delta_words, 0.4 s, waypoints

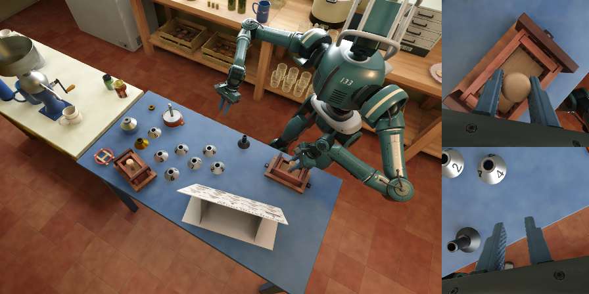R 13 978 839, -29 91 -29, -71 0 71, 25. L 337 1038 556, -41 91 0, 0 0 100, 31. Base. Camera 1152, 0 85 53, 100 0 0

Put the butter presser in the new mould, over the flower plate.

L down 11 close 6 B500500500
